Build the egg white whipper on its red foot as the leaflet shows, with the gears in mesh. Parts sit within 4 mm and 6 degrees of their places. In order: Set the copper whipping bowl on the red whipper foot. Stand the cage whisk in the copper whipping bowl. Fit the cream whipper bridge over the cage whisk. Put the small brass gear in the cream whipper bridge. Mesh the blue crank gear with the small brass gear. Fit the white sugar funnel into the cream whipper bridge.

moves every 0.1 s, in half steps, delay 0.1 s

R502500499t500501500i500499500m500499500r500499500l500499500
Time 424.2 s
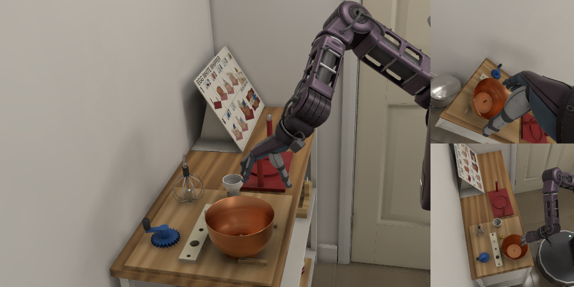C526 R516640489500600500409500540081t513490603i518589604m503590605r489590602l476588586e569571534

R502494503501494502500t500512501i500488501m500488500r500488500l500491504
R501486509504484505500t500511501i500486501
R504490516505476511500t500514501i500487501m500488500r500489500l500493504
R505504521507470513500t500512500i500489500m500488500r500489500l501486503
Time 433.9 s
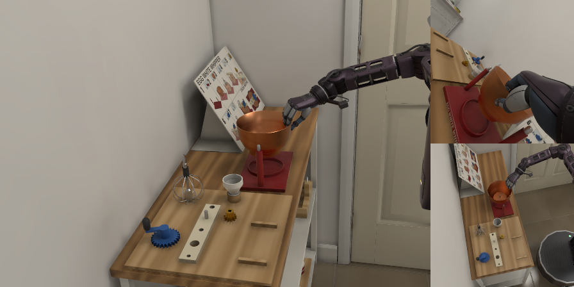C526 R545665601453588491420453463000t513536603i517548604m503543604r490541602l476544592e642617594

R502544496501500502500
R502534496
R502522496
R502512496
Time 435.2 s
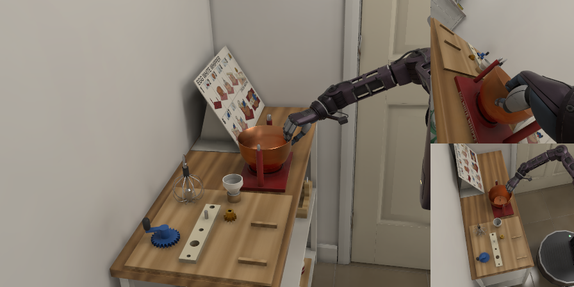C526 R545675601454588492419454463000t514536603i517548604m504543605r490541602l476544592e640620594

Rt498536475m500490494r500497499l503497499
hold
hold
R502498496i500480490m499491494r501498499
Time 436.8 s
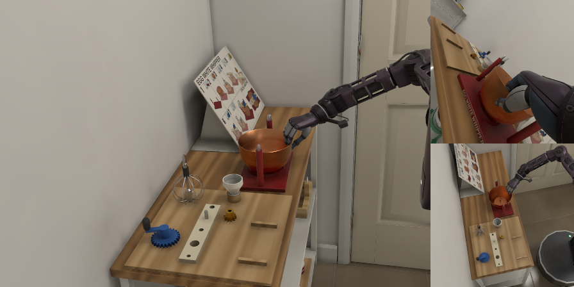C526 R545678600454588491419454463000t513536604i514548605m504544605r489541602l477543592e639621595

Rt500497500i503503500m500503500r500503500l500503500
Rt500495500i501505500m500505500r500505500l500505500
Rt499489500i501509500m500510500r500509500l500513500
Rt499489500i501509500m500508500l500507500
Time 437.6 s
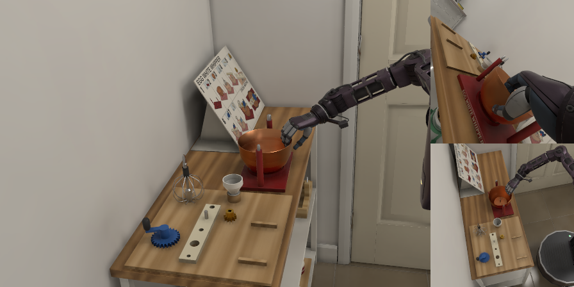C526 R545678600453588491419454463020t513523604i518557605m504555605r489555602l477556592e639621595

Rm499500500
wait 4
R499500498
hold
hold
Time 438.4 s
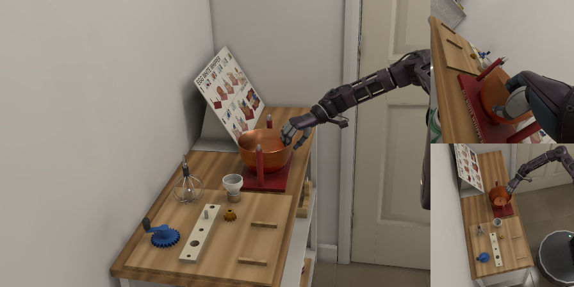C526 R545678600453588491419454463019t513523604i517555605m503555605r489555602l477557592e639621595

hold
R500478497
R500452497
R500428497
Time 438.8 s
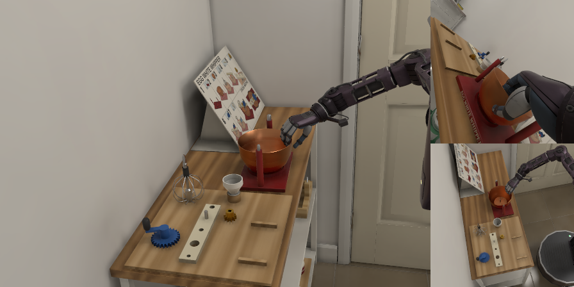C526 R545674600453588491419454463019t513523604i517555605m503555605r489555602l477557592e640619594

R495420496
R477440492
R463466487
R470484489
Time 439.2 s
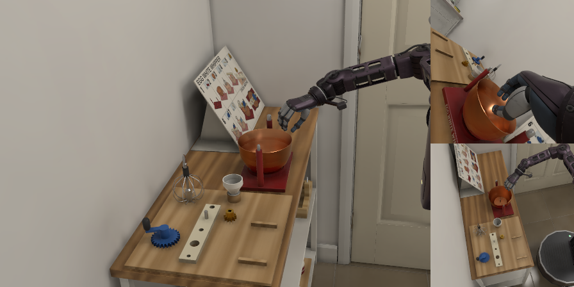C526 R541661599453588491419454463019t513523604i517555605m503555605r489555602l477557592e640616595

hold
hold
hold
hold
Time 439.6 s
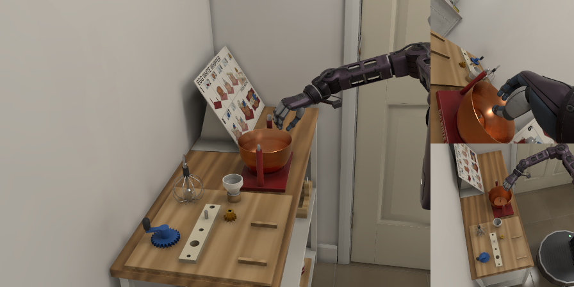C526 R540661599453588491419454463019t513523604i517555605m503555605r489555602l477557592e639616595

B501501500
B506506503
B515516508
B525527513
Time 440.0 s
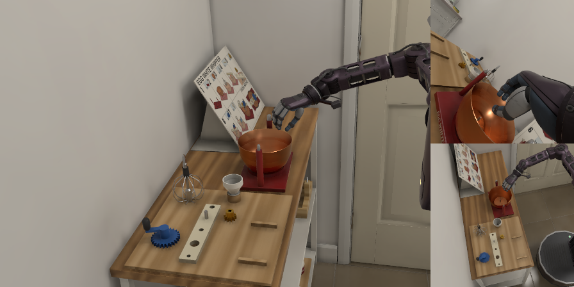C526 R536660597453588491420453462019t513523604i517555605m503555605r489555602l477557592e634616593

B533536516
B538541518
B538540518
B534536517
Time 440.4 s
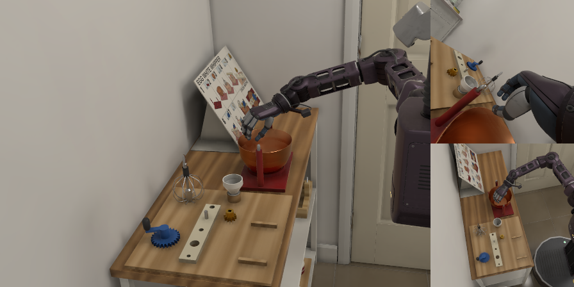C526 R507661582454588489422454458019t513523604i517555605m503555605r489555602l477557592e607616584

B526528514
B516517508
hold
hold
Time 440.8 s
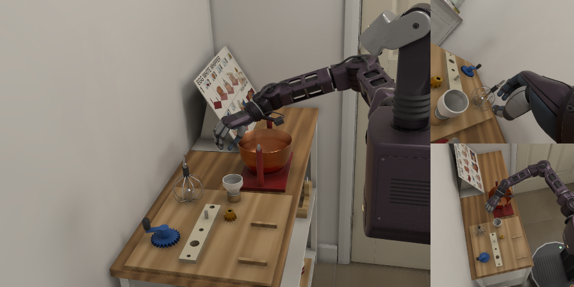C526 R493661574455588487423454456019t513523604i517555605m503555605r489555602l477557592e594616579

hold
hold
hold
hold
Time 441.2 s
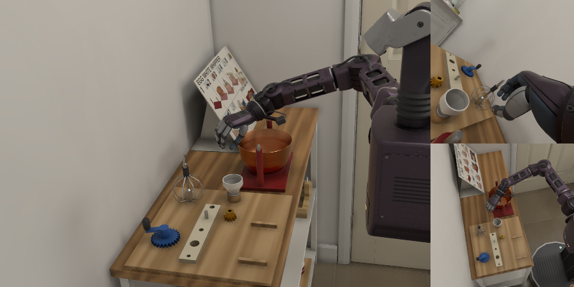C526 R495661575454588487423454456019t513523604i517555605m503555605r489555602l477557592e594616579

hold
R502480499t500497500i500504500m500504500r500504500l500504500
R501460497t500493500i500508500m500508500r500508500l500508500
R500444496
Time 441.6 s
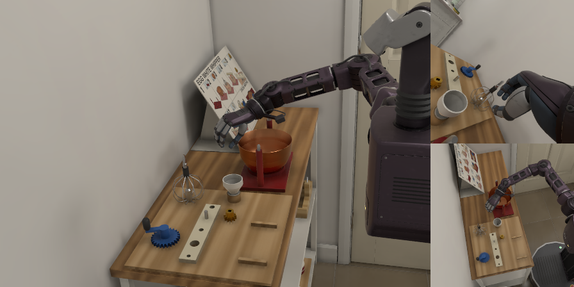C526 R495657575454588487423454456025t513521604i517558605m503558605r489559602l477560592e595615579

R501440497
R501450497
R501464497
R499480498
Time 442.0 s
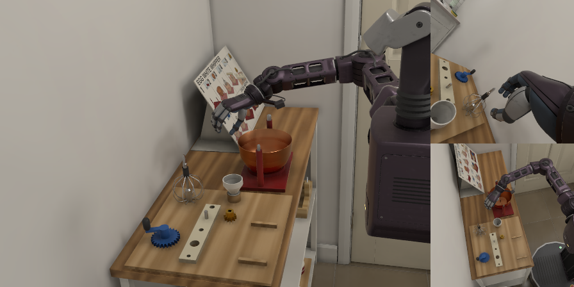C526 R495646574454588487423454456033t513516604i517563605m503562605r489563602l477564592e596612579

hold
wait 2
R500498496
R495492496498500504500
R488480491495502508500
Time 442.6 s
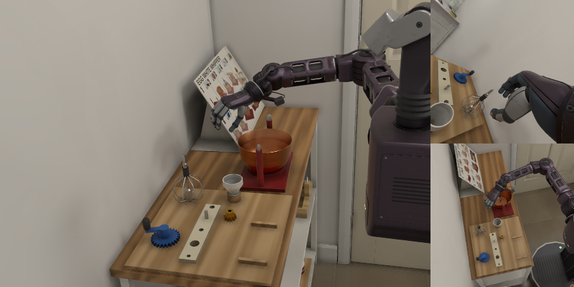C526 R494645574454588487423453456034t513516604i517563605m503562605r489563602l477564592e596612579

R479468489491506512500
R470454485485508518500
R465442484481510523500
R461432486479512524500e490490499
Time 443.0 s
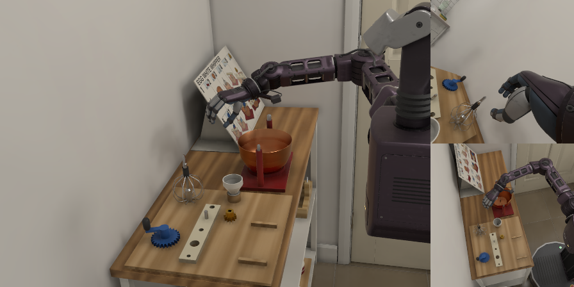C526 R489637572444581482427442464034t513516604i517563605m503562605r489563602l477564592e594612579

R459426489476516526500e486488499
R456420493471522526500e481490500
R457424498467524522500e481496500
R460428503464528517500e481496500
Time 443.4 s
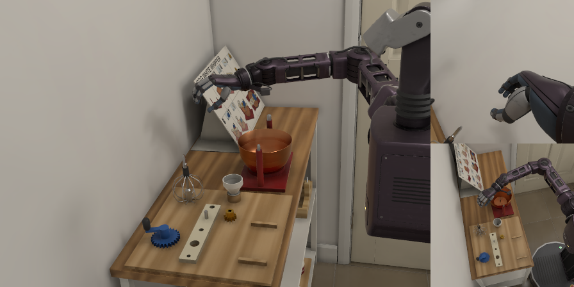C526 R479621571428565476436424487034t513516604i517563605m503562605r489563602l477564592e590609579

R464438505461530509500e478494499
R465450504460528503500
R469468502459528494500e476496498
R476494507472528484500e478502499
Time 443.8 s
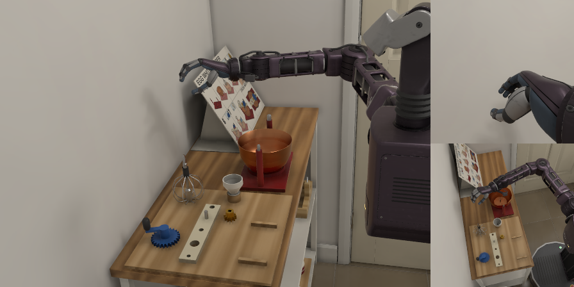C526 R471609572420554475441422522034t513516604i517563605m503562605r489563602l477564592e585608579

R487522513493524472500e486504499
R497542511506516464500e486506499
R507552500515504459500e486506499
R516554495523492461500e496510500
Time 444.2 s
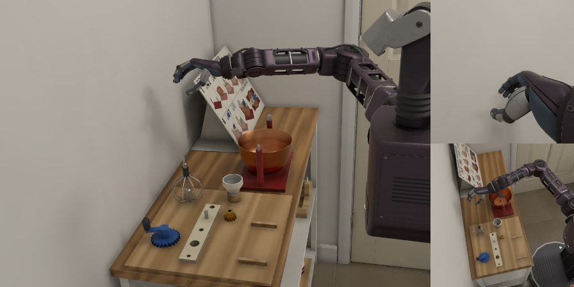C526 R469615575430570484430438535034t513516604i517563605m503562605r489563602l477564592e582609578

R521550497530484464500e498512501
R525546495530480468500e498510501
R524540490528474472500e498510501
R527534486525472476500e503508501
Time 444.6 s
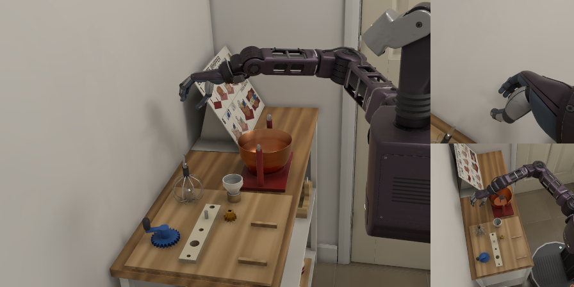C526 R474626574452587493413453515034t513516604i517563605m503562605r489563602l477564592e581611579

R525528483523470480500e503508501
R523520484518470483500e496508500
R519516484515472486500
R517514485511476491500
